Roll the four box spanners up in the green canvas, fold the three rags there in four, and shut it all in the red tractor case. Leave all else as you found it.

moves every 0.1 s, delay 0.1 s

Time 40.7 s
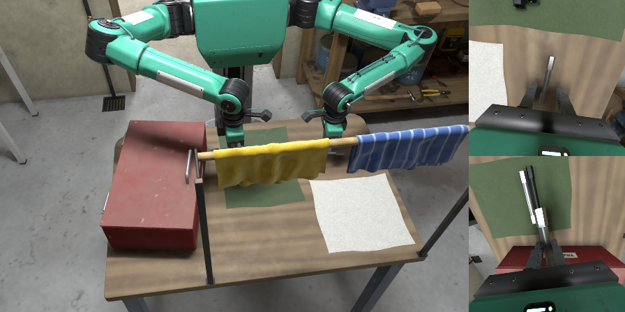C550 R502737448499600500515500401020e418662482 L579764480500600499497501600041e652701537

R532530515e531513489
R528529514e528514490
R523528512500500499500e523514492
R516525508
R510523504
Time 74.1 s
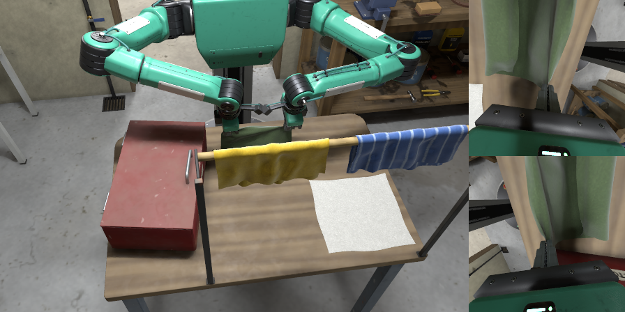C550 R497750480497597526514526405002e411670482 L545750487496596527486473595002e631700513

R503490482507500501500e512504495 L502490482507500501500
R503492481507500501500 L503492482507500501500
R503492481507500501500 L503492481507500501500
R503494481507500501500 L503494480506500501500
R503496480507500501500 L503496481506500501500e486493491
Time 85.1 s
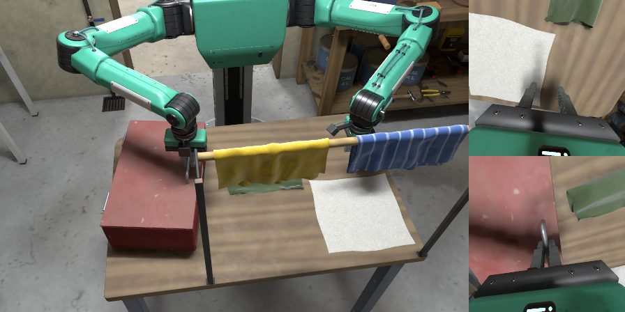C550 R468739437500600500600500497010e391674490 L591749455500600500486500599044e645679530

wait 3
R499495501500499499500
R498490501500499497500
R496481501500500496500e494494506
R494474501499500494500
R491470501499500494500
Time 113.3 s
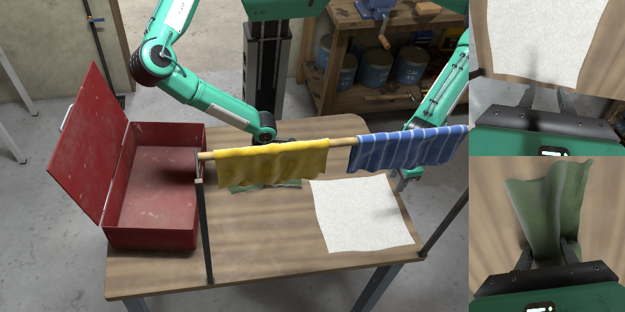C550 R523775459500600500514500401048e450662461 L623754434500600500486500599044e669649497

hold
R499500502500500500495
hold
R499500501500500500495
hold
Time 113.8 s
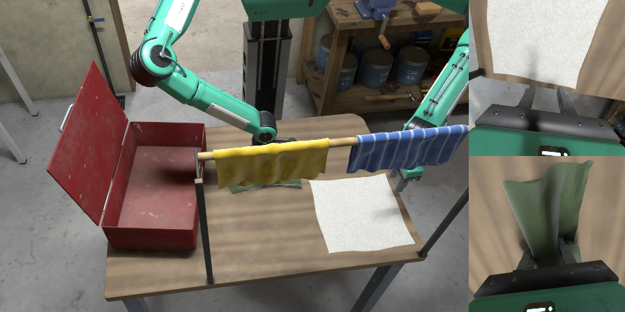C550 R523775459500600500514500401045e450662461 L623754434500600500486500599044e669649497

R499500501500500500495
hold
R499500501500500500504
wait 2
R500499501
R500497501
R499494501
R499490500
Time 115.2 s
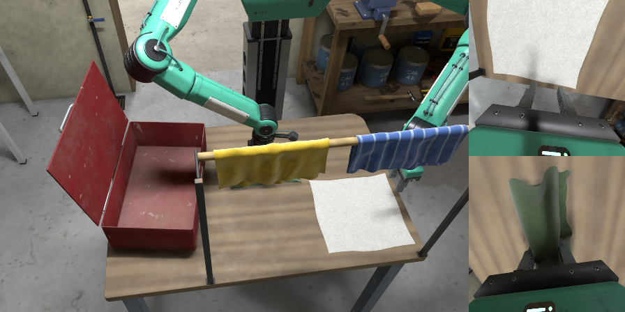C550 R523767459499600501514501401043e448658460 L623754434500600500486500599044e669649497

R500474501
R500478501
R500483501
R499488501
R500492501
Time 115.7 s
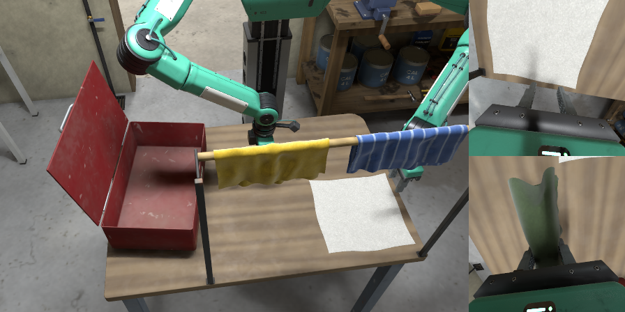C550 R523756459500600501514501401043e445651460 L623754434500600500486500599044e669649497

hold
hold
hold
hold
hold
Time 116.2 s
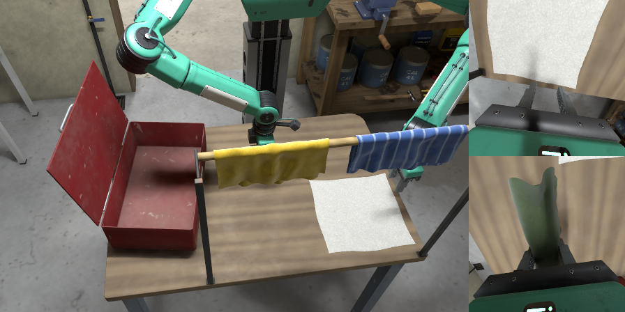C550 R523755459499600501514501401043e445650460 L623754434500600500486500599044e669649497

hold
R499498502
hold
hold
R500498501
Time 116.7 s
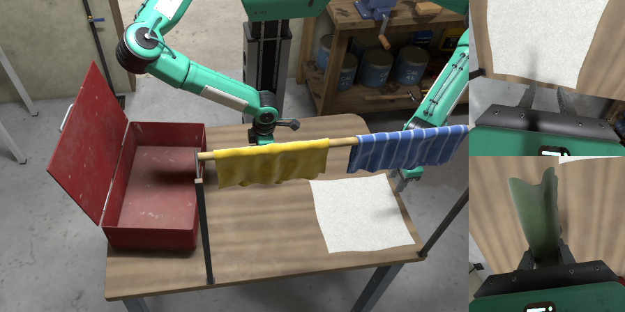C550 R523755459499600501514501401043e445650460 L623754434500600500486500599044e669649497

hold
hold
hold
hold
hold
hold
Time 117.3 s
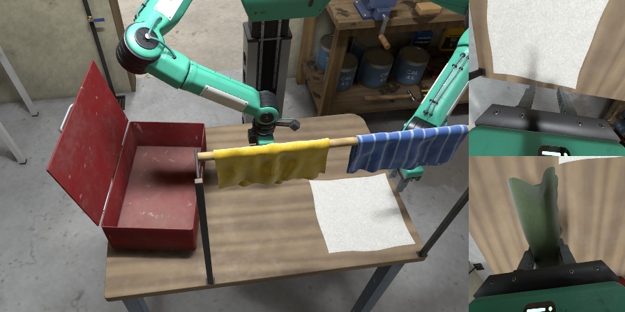C550 R523756459499600501514501401043e445650460 L623754434500600500486500599044e669649497

hold
hold
R499493501
R498488501499502500500
R497480501499504500500e495486500
R496472501500505500500
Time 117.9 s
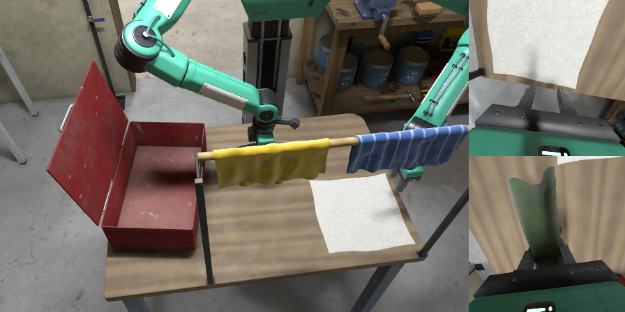C550 R522753459500600500512500401043e444649461 L623755434500600500486500599044e669649497

R494464500500506500500
R493461500500507500500
R491462501500508500500
R489465500500510500500
R484472499500512500500e482484509 Le498502499
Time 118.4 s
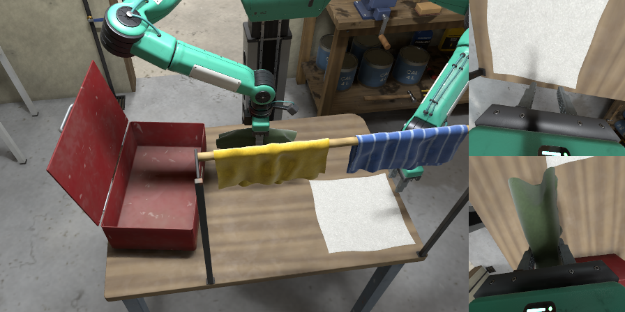C550 R519735459500600500500500400043e437639463 L623754434500600500486500599044e669649497

R479479498500514500500e480487511 Le498503499
R474486498500516500500e476491514
R471490497500518500500
R469492497500518500500
R469493497500518500500
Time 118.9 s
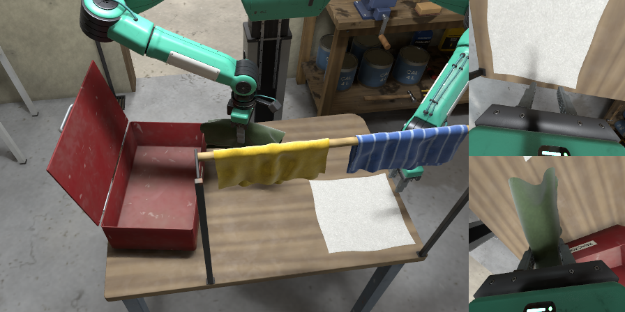C550 R506727457500600501471501404043e424633470 L623754434500600500486500599044e669649497

R470492497500518500500
R470492497500518501500
R470492496500518501500
R470493496500518500500
R470495496499518500500e481497520
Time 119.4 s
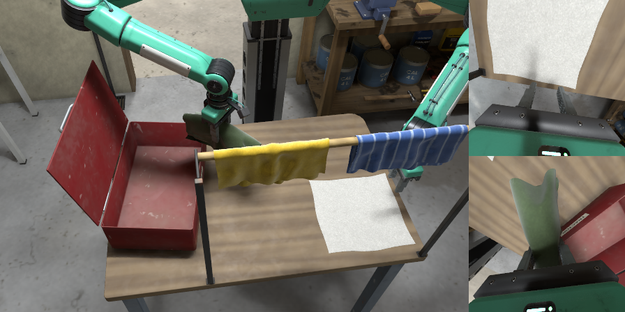C550 R490724454500600501441501419043e410633481 L623754434500600500486500599044e669649497

R470496496499518500500
R471497496500518500500
R471499496500519500500
R471500495500519501500
R471500495500518501500
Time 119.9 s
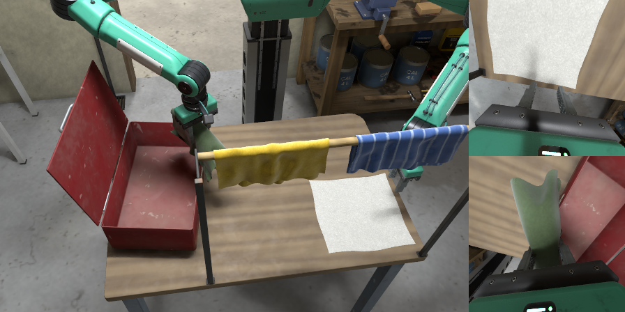C550 R474724451500600500417500444043e400633493 L622754434500600500486500599044e669649497

R472499495500518500500
R472499495500518500500
R471499495500518500500
R471499495499518500500e492501515
R472499495499518500500e493499513 Le496499496
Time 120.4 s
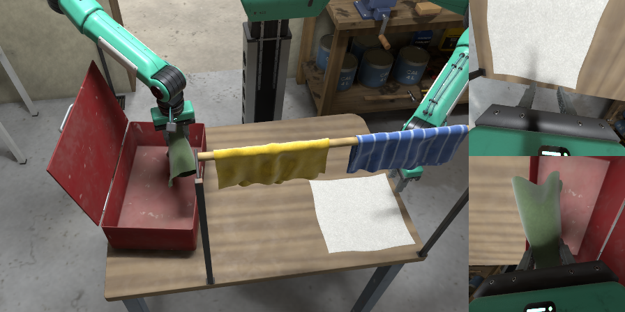C550 R458725448500600501403500474043e393635503 L622754434500600500486500599044e669649497

R474500495500517500500
R477504496500515500500
R482510498500511500500
R489516499500507500500
R495520500
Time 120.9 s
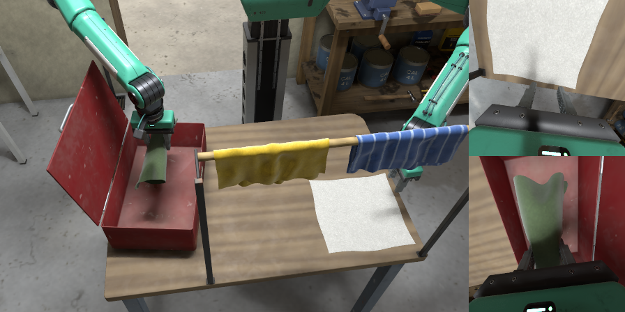C550 R446729446500600501400500501043e389636509 L622754434500600500486500599044e669648497

R499519500499501501500
R501516500
R501511501
R500506502
R500501502500500500500
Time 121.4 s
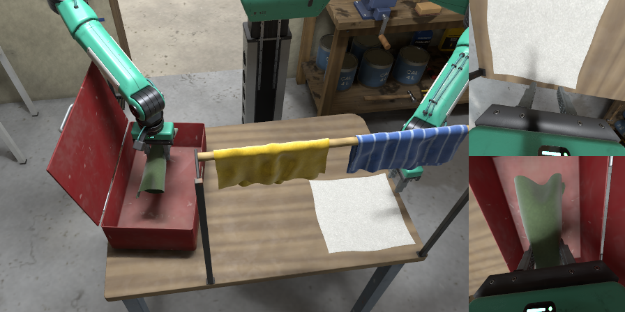C550 R445739445500600500400500502043e391638506 L622754434500600500486500599044e669648497

hold
hold
hold
R502497501
R502496501
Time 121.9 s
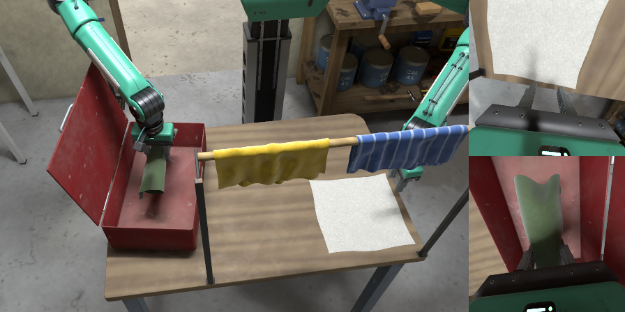C550 R444740445500600500400500502043e391639506 L622754434500600500486500599044e669648497

R502496501
hold
hold
hold
hold
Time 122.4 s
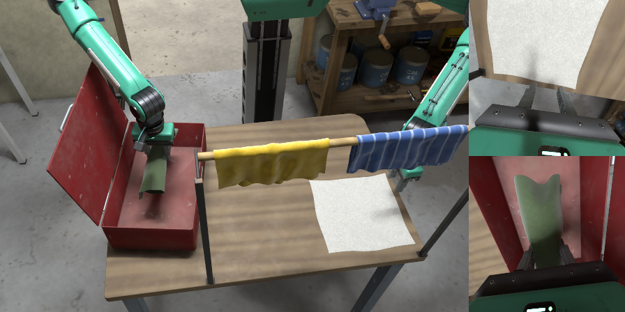C550 R445739445500600500400500502043e391639506 L622754434500600500486500599044e669648497

hold
R501500502
R502505501
R502512501e506501489
R501518501
R501521501
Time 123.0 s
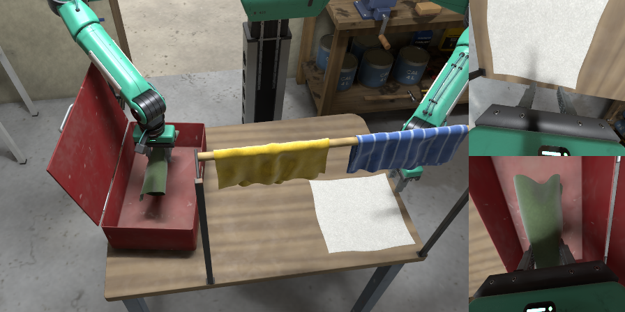C550 R445743445500600500400500502043e392639504 L622754434500600500486500599044e669648497

R501523502
R501522501
R501522501
R500519501
R497516501500500501500
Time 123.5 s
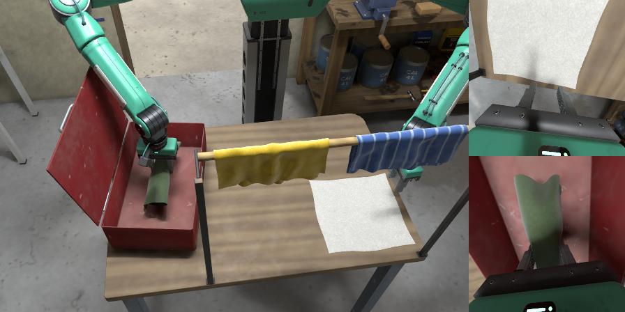C550 R445756445500600501400500502043e395644499 L622754434500600500486500599044e669648497

R495512501500500502500
R494509502500500503500
R492507502499500503500
R491505501499500503500e501508500
R490505501500501502500
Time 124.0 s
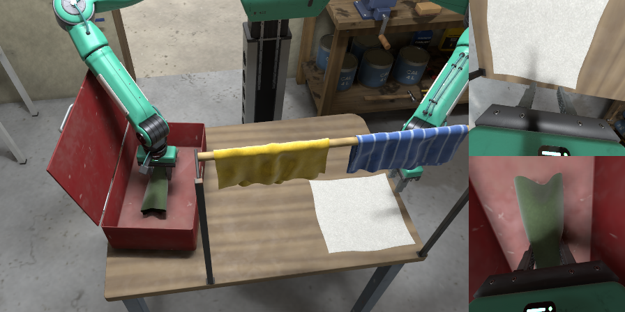C550 R442764445496600501400496502043e397647497 L622754434500600500486500599044e669648497

R489504502500501502500
R489504502500500503500
R489504501500500503500
R489503501500500503500
R489503501500500503500
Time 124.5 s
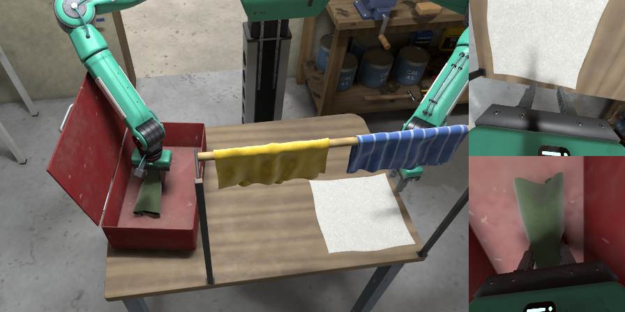C550 R436768445492600501400492503043e397649497 L622754434500600500486500599044e669648497

R490503502500500503500
R490503502499500503500
R491503502499500503500
R492503501500500502500
R494502501
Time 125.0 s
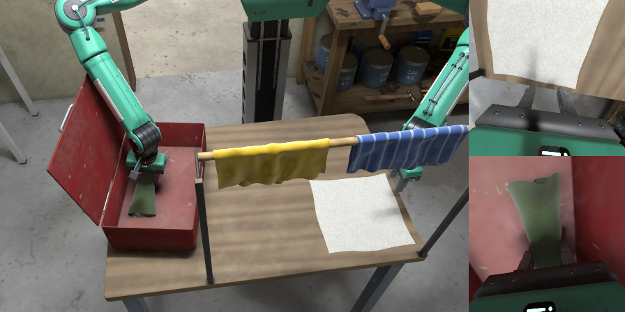C550 R430771446486599500401486503043e397650497 L622754434500600500486500599044e669648497

R495503501500500502500
R496503502
hold
R497502502
hold
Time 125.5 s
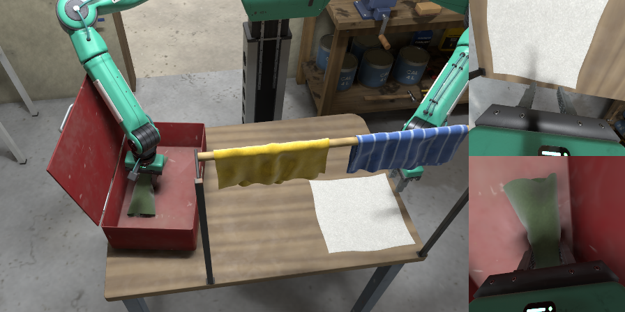C550 R429771445485599500401485502043e397650497 L623754434500600500486500599044e669648497

hold
hold
R499499502
R500499502500500500510
R501498501500500500508
hold
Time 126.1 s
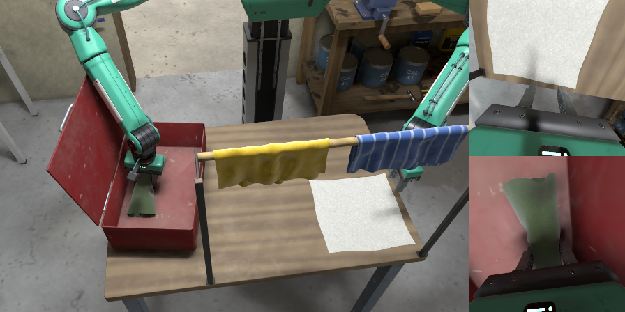C550 R428772446485599500401485503053e397650498 L623755434500600500486500599044e669648497

R501499501500500500500
R500499501500500500508
hold
hold
hold
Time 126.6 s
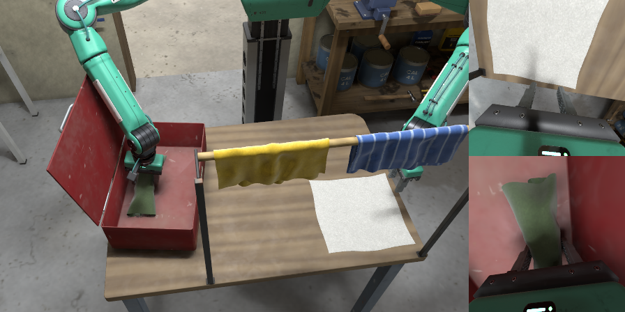C550 R428771446485599500401485503059e397650498 L622754434500600500486500599044e669648497

hold
hold
hold
hold
hold
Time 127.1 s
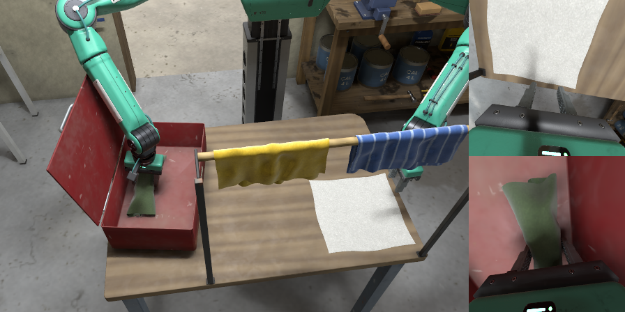C550 R428771446485599500401485503059e397650498 L622754434500600500486500599044e669648497

R501497501
R501494501
R502490501
R503487502
R503483501
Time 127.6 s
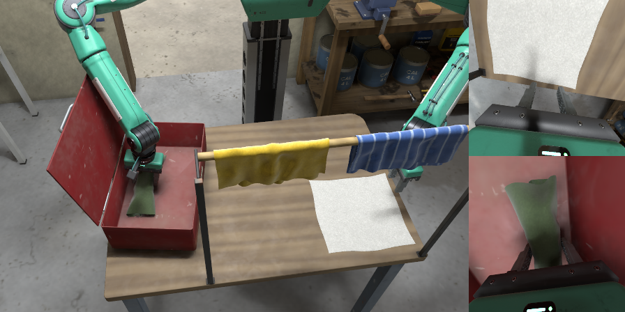C550 R429769446485599500401485503059e396650498 L622754434500600500486500599044e669648497

R503481501
R504480501
R505479501500500499500e498492502
R508476501500500498500e497489503
R510472501500500497500
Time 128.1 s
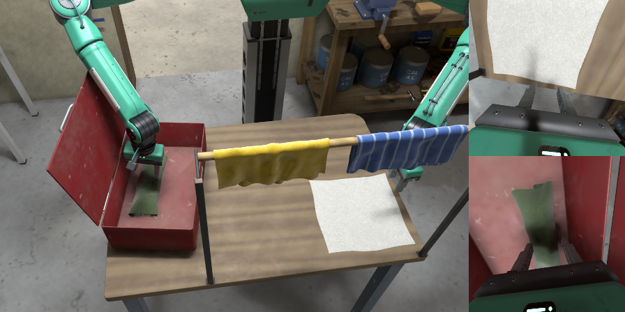C550 R431759445486599500401486503059e394646502 L622754434500600500486500599044e669648497

R513469502500500496500
R516467501500500495500
R517466501500500495500
R516467501500500495500
R515470500500500495500
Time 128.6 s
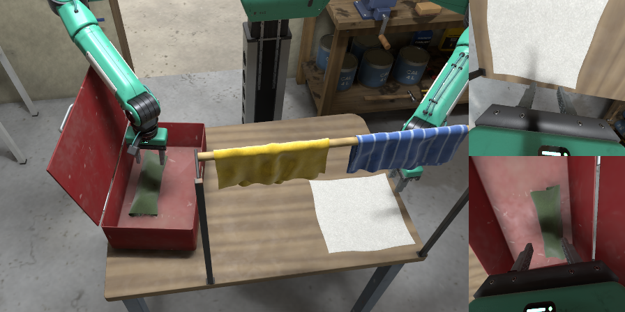C550 R438742445494600500400494503059e390641507 L622754434500600500486500599044e669648497

R513475501501500496500
R509483501501500497500
R505490501500500498500
R502495501
hold
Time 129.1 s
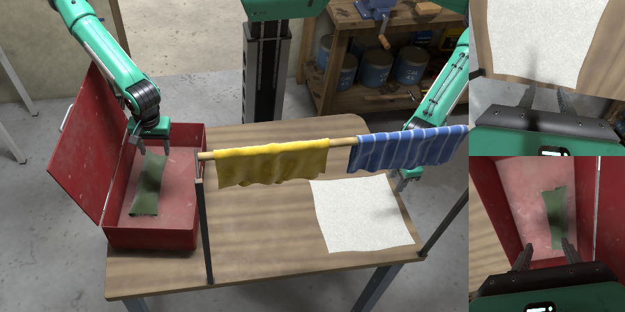C550 R443733445500600500400500503059e389639510 L622754434500600500486500599044e669649497

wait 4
R500500502
hold
hold
hold
R506498500500498500500
R513498500500495500500
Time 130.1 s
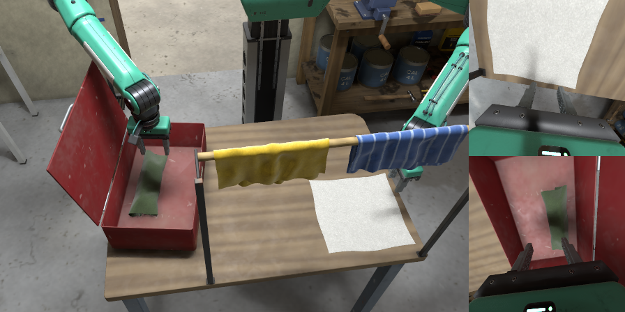C550 R443733445500600500400500503059e389639510 L622754434500600500486500599044e669648497

R523498499500491500500e510497480
R532497498500488500500
R541496497499485500500
R547497498500483500500
R549496497500482500500
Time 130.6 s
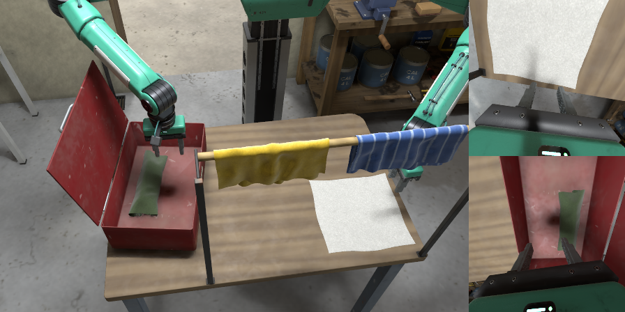C550 R456732444500600500401500485059e394638501 L622754434500600500486500599044e669648497

R548496497500482500500e529498462
R548497497500482500500
R548497497499481500500
R548498497500482500500
R548499496500482500497
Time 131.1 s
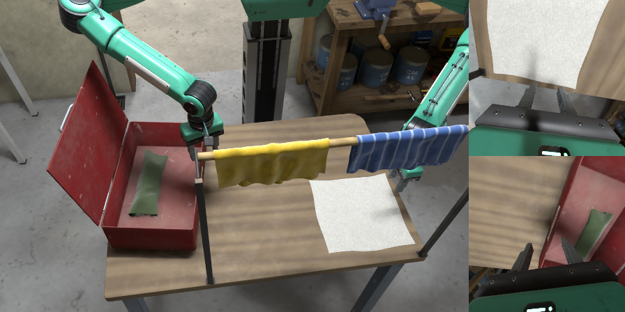C550 R482731442500600500412500453059e408638483 L622754434500600500486500599044e669648497

R548502494500482500500e539502468
R547506493500482500495e541505470
R546509492500482500500e541507473
R546512492499482499497e544510475 L500500501
R546512491499482499500 L500501499
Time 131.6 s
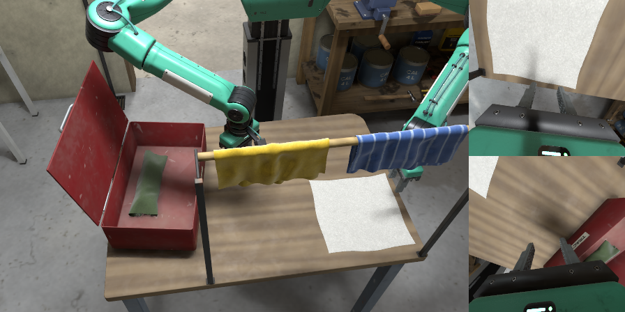C550 R507734438499600501432500426053e428640467 L623755434500600500486500599044e669648497

R546512492500482500496 L499505498
R547512492500481500500 L499507496
R546512491499481500497 L500509495500500500497
R546512491499482499500 L500510494
R545511491500482499500 L499510494
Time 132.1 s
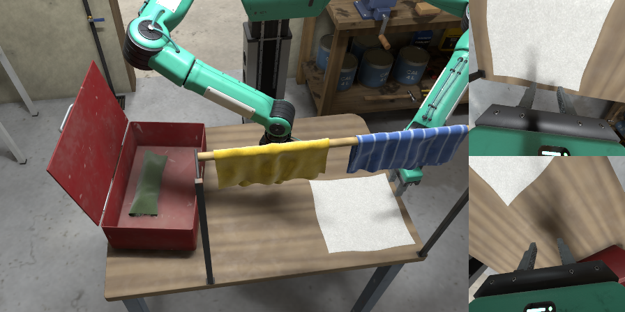C550 R532741433499600501461500408043e452646458 L623758432500600500486500599041e667651496

R542513492500483500500 L500510494
R539515491499485500497 L500510494
R534517490499487499500 L500509495
R528519489499488499500 L499508496
R524521489499489500500 L499505497
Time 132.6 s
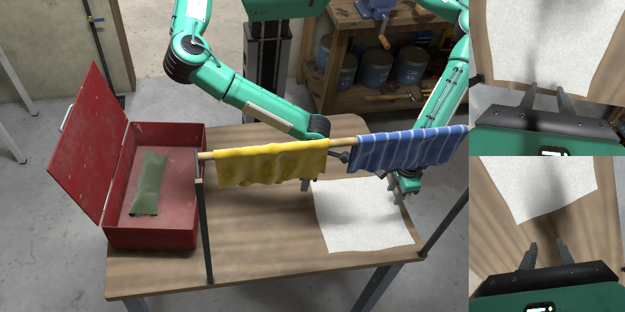C550 R554749427499600501490501400040e475654455 L623764428500600500486500599041e663656494

R523522489500490500500 L499502498
R522522489500491499500
R520521490499492499500 L499499501
R516517491499493500500
R512512494499494500500
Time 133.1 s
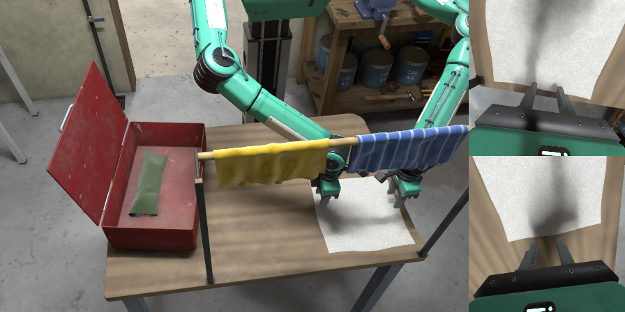C550 R567761421500600501508501400040e492664458 L623766427500600500486500599041e662657493

R507507496
R502503499
hold
hold
R499499501500499500500
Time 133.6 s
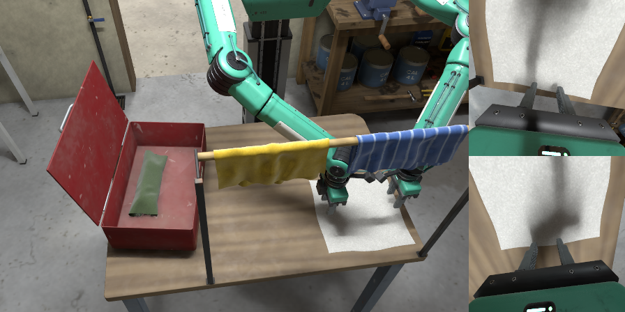C550 R571766419499600500514500401040e499668460 L623766427500600500486500599041e662657493

R499500501
R499502501 L500502501
R498506500 L500506500
R498510500 L499510500
R498513501 L499513499
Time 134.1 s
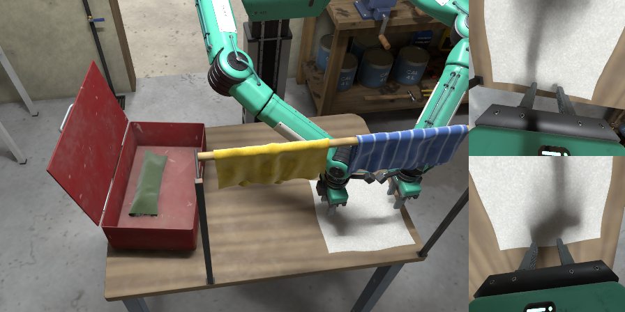C550 R571767419499600500515500401040e499669461 L623767426500600500486500599041e661658493

R498514501 L500513499
R498512501 L501512500e491509496
R498509501 L500509501
R498506501 L499505500
R498504501 L499504501
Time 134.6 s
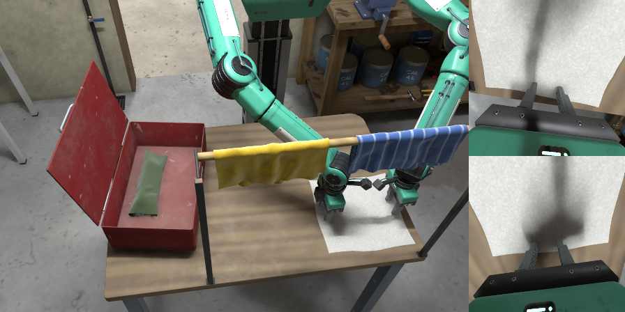C550 R570774419499600501515501401040e502674463 L624774426500600500486500599041e658662492

R499504501 L499503501
L499502502500500500497
R499502501 L499503501500500500496
hold
L500503501500500500503
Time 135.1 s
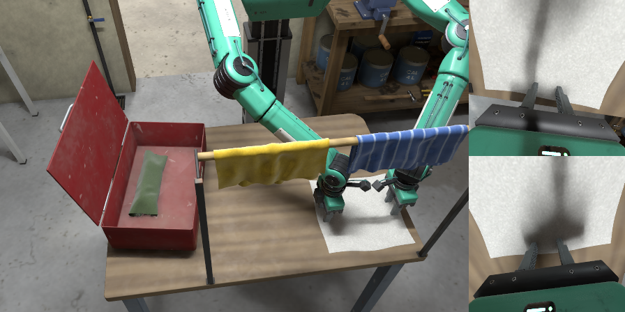C550 R570775419499600500515500401040e503675464 L623775426500600500486500599037e657663492

hold
hold
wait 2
R499502501500500499494 L500502501499500500494
hold
R499502501500500500495 L500502501500500500495
